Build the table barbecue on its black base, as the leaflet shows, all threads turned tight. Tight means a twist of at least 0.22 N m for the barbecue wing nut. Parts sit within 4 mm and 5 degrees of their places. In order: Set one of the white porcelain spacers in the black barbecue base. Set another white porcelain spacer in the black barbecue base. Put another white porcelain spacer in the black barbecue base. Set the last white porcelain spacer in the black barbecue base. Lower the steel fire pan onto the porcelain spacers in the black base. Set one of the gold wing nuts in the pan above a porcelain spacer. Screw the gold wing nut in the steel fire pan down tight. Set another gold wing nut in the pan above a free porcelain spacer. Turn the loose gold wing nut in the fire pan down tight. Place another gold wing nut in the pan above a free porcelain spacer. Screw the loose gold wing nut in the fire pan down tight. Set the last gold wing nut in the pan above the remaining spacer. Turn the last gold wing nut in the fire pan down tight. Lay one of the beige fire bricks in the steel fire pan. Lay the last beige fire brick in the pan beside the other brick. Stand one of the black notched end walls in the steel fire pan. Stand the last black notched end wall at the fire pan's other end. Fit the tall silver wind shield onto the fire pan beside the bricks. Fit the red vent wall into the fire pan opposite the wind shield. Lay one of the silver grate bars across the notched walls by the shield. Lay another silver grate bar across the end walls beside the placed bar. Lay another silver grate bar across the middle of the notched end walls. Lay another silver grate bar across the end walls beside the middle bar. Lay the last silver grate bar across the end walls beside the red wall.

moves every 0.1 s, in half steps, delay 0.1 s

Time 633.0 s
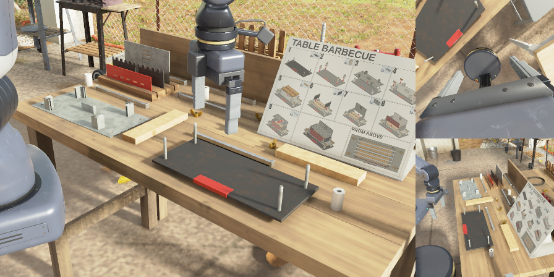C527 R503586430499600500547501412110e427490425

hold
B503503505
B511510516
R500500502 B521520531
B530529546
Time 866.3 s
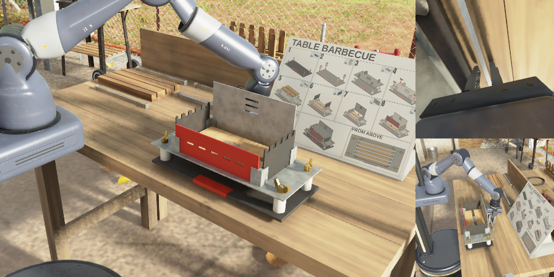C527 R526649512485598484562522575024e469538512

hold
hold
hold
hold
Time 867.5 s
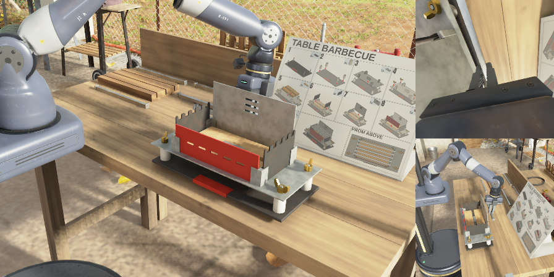C527 R527625512486597483562522575011e462526512

R500394492505500497500
R500402480507500493500
R502414460514500489500
R506424440521500484500
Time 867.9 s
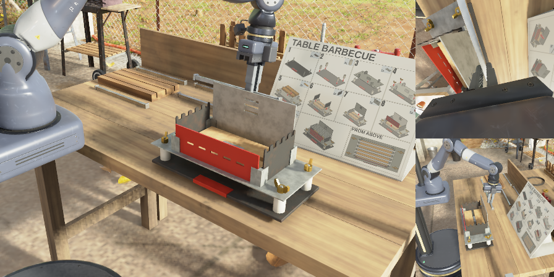C527 R527603510488598486562518576011e455516509

R507442420527500479500
R509460410532500474500
R509486412532500474500
R509508424527500477500
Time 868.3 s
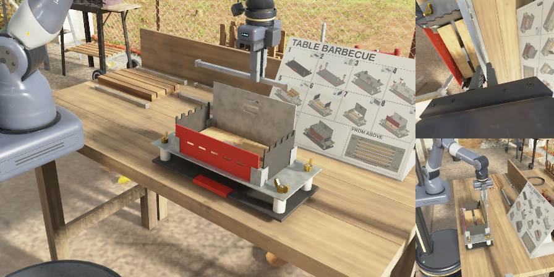C527 R530590494504600506563493577011e446507497

R507534453517500485500
R504548480507500493500
R506556501502500498500
R506558509
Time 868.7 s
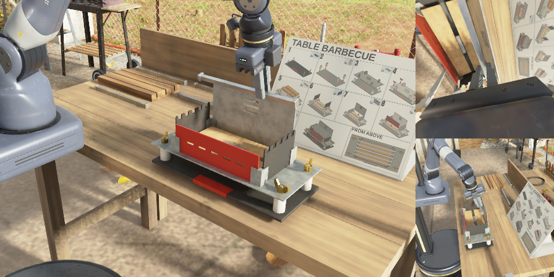C527 R532597483517597520561474575011e445508488

R508548512
R504538511
R501518506
R498504502
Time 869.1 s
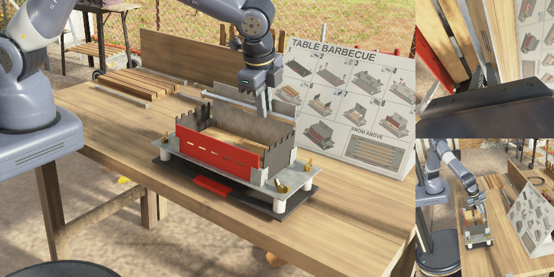C527 R534607485517597520561474575011e450512488

R498496500
hold
R498498500
R498508500
R498516500502500500500
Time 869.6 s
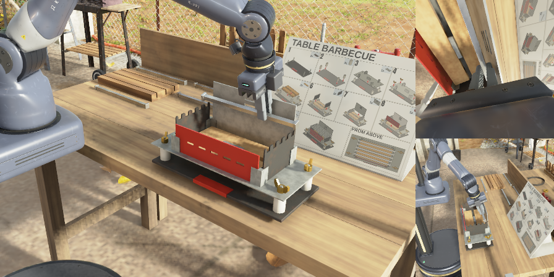C527 R534609485517597520561474575011e450512488

R498514500
R496506499
R494500499500500502500
R494500497497500506500
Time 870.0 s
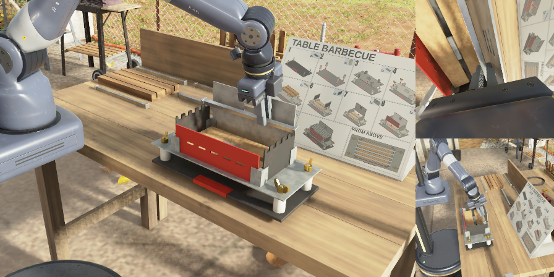C527 R534612485517596520561474575011e451513488

R498502500490500510500
R498506500483500515500
R498508502485500513500
R500506502490500508500
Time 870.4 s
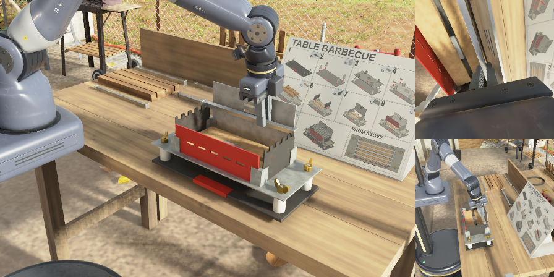C527 R533613485510599513563484576011e453515490

R500502502
hold
hold
R498500500498500500510
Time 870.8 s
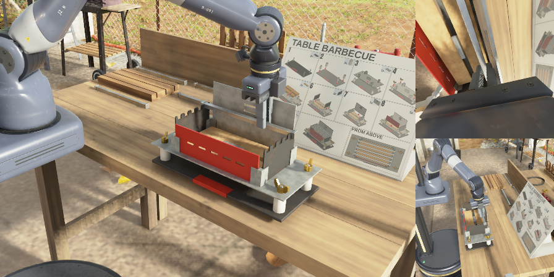C527 R533615485506599508563490577011e455517491

R498500500498500500504
hold
hold
hold
hold
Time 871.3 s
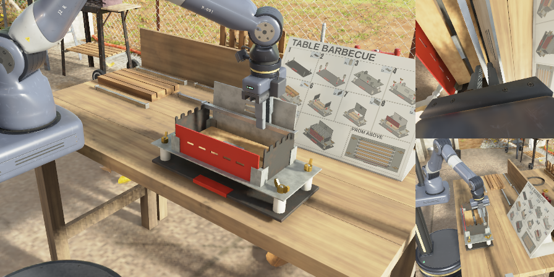C527 R533615485506600508563491577015e455517491

R496476499
R496450497
R494434497
R494432497
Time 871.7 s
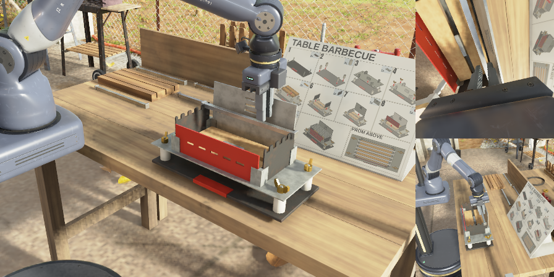C527 R533608484506600508563490577015e453515491

R496434501
R496440509500500500515
R492454529
R488470549
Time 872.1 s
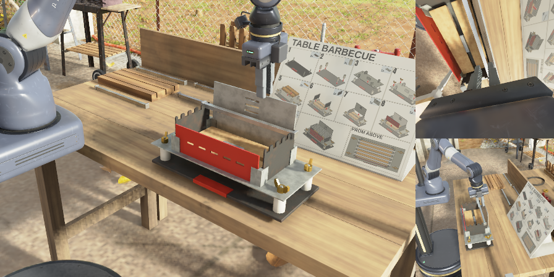C527 R532594486506600508563490577021e449510492

R484486570500500502500
R481500588
R478512604498502502500
R477522610497502504500
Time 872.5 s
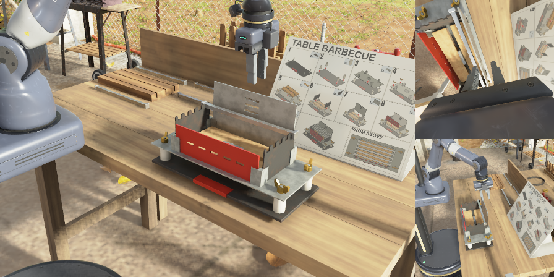C527 R529592502505600507563492577030e445507499

R476528612
R477534610498500502500
R475536609
R474540611500500502500
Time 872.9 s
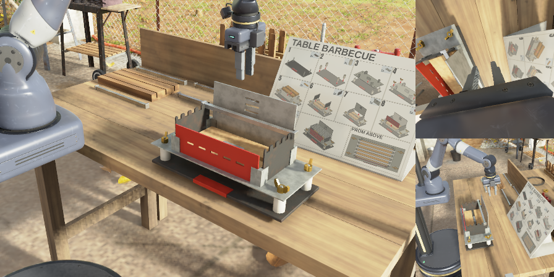C527 R524599527503600504564495577030e445507509

R477542608500500502500
R477544606500500502500
R477546606500502502500
R477548606498502502500
